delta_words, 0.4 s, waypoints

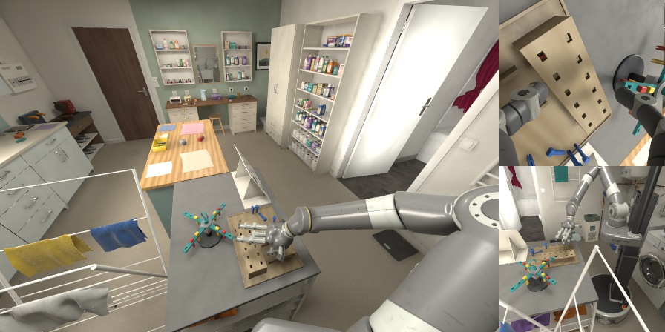R 50 722 392, -55 83 10, -81 -56 18, 79, tips 0 -52 176, 30 123 158, 0 50 178, -30 125 157. Base. Camera 1738, 0 58 81, 100 0 0

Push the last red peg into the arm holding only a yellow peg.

R right 24 down 33 away 3 tipaway 1 ccw 24 tipleft 12 open 1t500500500i500502498m500500500r500500500 B500500500
